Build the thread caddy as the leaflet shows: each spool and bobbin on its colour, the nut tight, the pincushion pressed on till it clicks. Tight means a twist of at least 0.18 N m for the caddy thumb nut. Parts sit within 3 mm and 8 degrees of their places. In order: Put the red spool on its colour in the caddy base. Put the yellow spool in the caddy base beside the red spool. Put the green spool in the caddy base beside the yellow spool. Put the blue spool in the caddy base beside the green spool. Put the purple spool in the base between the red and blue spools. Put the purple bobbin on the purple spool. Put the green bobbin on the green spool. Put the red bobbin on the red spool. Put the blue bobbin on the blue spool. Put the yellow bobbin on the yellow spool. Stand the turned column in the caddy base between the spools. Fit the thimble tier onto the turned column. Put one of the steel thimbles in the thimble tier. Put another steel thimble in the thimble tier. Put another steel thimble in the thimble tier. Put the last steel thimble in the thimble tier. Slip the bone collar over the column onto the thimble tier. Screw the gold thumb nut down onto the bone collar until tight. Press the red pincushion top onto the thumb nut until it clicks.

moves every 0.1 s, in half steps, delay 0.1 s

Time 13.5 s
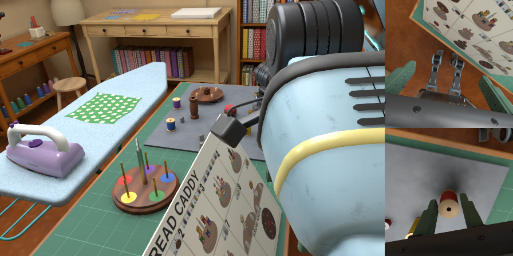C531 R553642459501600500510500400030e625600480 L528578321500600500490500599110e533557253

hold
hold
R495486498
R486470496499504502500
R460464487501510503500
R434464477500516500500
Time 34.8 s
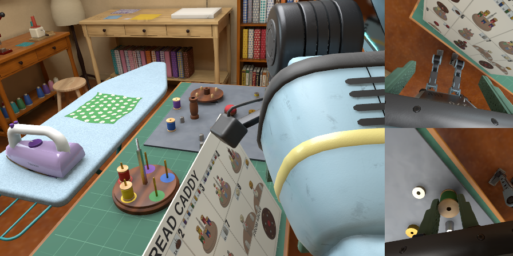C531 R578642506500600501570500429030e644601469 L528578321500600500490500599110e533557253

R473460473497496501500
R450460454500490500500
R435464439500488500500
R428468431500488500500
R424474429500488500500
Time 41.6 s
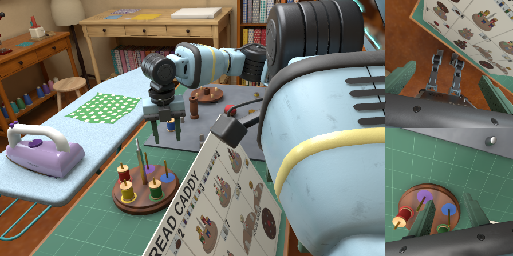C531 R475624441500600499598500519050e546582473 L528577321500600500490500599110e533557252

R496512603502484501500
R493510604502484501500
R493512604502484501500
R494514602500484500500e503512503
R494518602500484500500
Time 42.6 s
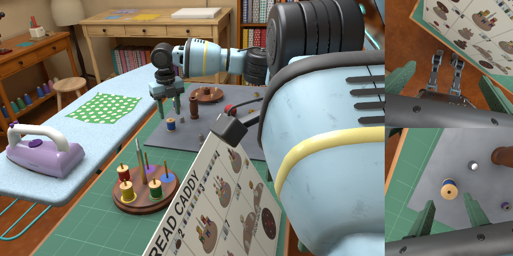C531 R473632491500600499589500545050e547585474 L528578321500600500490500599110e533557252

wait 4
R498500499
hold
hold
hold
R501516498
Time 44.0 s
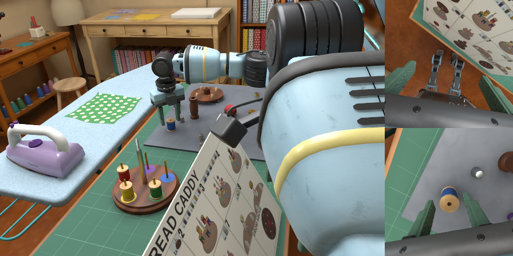C531 R472641491500600500589500545050e548587475 L528578321500600500490500599110e533557252

R500510500
hold
hold
R500500500501500498477
hold
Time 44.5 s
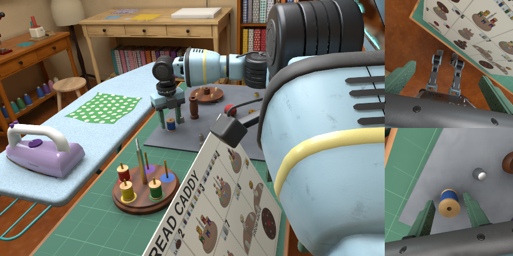C531 R472642491500600500589500545049e548588475 L528578321500600500490500599110e533557252

R500500500500500500500
hold
hold
R500500500500500500495
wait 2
R500484496
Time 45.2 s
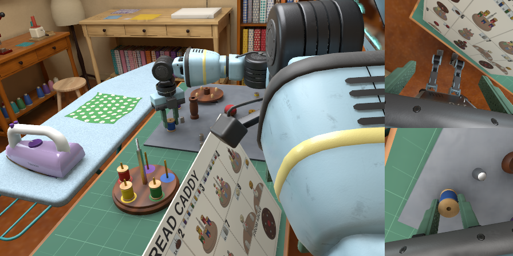C531 R472642491500600500589500545031e548588475 L528578321500600500490500599110e533557252

R501470487499496502500
R502462461499488502500
R500460435500482500500
R501460413501476498500
R503464405501474498500
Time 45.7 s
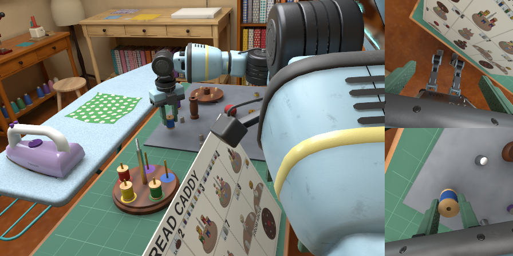C531 R473634480499600500585500553031e550584476 L528578321500600500490500599110e533557252

R502470407498474499500
R500474415498476499500
R502478426498480499500
R502482435500480500500
R501480433500480500500
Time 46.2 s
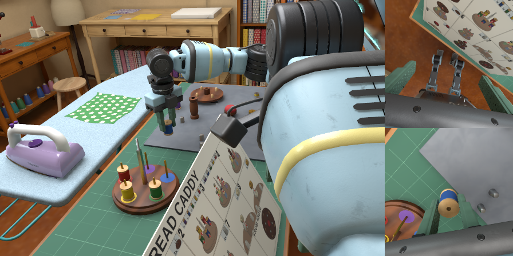C531 R474626457500600500571500571031e548581474 L528578321500600500490500599110e533557252

R502478422498478499500
R500476410498476499500
R501474402500474500500e467486475
R501476398500474500500e465490471
R501482402500476500500
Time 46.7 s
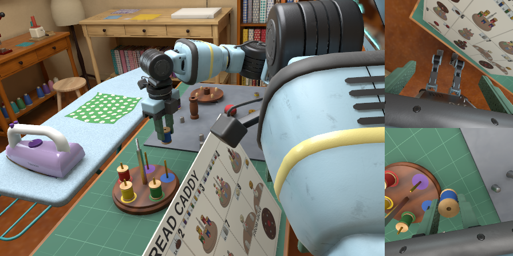C531 R474620434500600500553500585031e540577468 L528578321500600500490500599110e533557252

R502490422500482500500
R500500445500488500500
R501504472498492499500
R501502492
hold
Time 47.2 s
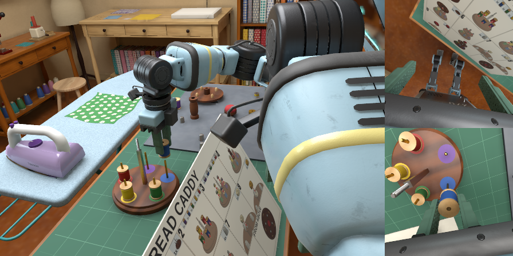C531 R475619418500600500541500591031e536575464 L528578321500600500490500599110e533557253

hold
hold
hold
R498512499
R497524497
R497524497502500501500
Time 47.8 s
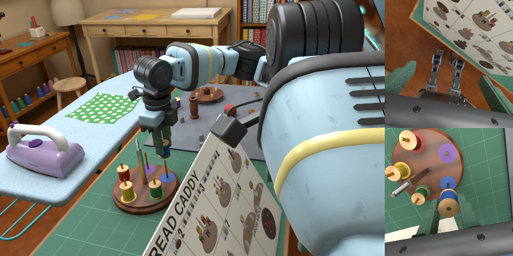C531 R474620418500600500541500591031e535576464 L528578321500600500490500599110e533557252

R498518499
R500520500
R500526500
R498538499
R498548499e498524504
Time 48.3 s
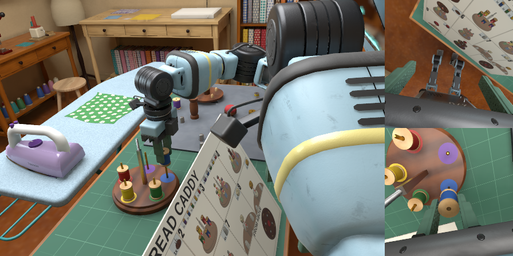C531 R474627418500600501541500591031e535578464 L528578321500600500490500599110e533557252

R500546500
R499538502
R500528500
R498520499
R498510499
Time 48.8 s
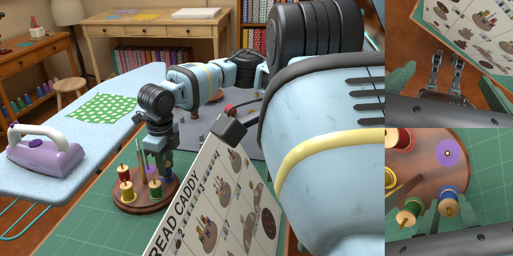C531 R474637418500600500541500591031e535582465 L528578321500600500490500599110e533557253

hold
hold
R500502500500500500515
R500502500497500501513
hold
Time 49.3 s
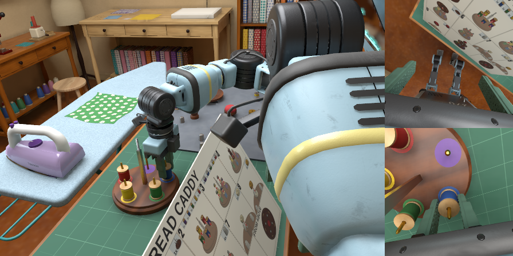C531 R474638418500600500541500591044e535583465 L528578321500600500490500599110e533557253

hold
hold
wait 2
R500482500501500498500
R499460502503500499500
R501444507
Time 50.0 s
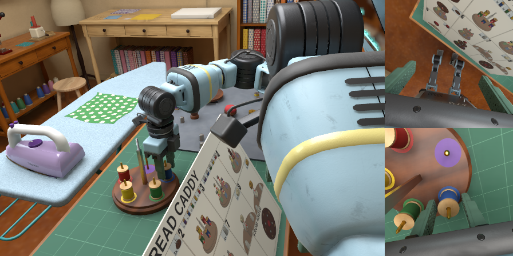C531 R474636418500600500541500591044e535581464 L528578321500600500490500599110e533557253

R502438516
R502450536500498500500
R504472554e521500518
R508506571e529518528
R508530576
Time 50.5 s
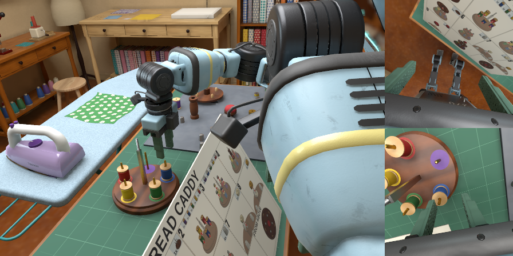C531 R475624427500600500540500592044e540579469 L528578321500600500490500599110e533557253

R507540569
R505538553501502498500
R502522529
R500508511500502500500
R500500500
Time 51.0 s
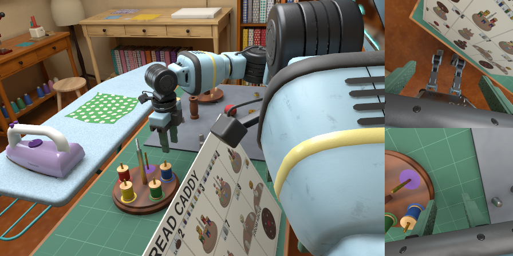C531 R476632441501600500541499591044e545582473 L528578321500600500490500599110e533557252

hold
B499499500
B498496501
B497490503
B495483505
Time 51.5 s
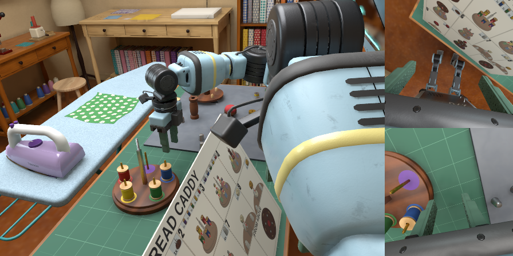C531 R476632441501600500541499591044e546582475 L528578321500600500489500599110e534557254

B493477507
B491472508
B490468509
B490467510
B490467510
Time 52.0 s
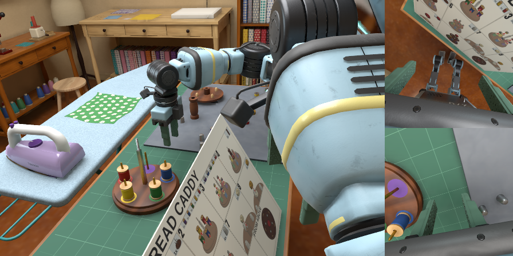C531 R476632452500600500539499592044e544582488 L532578334500600500486500599110e540557267

B491468509
B491471508
B492476507
B494482506
B497489504
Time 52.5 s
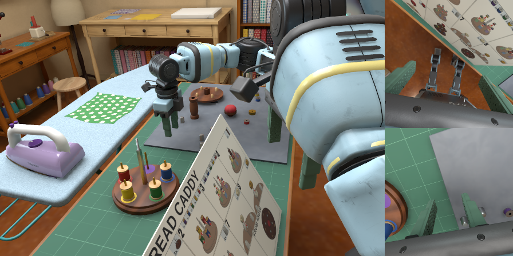C531 R476632464500600500536500593044e543582501 L535578348500600500483500599110e545557280

hold
hold
hold
hold
hold
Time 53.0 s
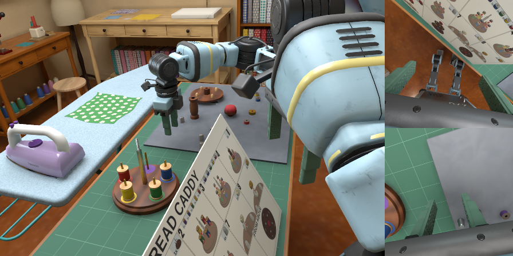C531 R476632465500600500535499594044e543582502 L535578348500600500483500599110e546557281

R499500502
hold
hold
hold
R501498527500508500500
R501496557499516502506
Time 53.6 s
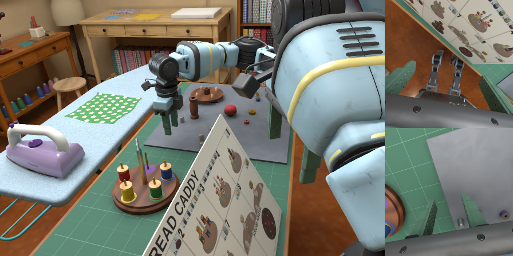C531 R476632465500600500536499593044e544582502 L535578349500600500483500599110e546557281

R502496586499524502500
R501496601500530500500
R502494610500534500500
R501494607500534500500
R501496597500530500500
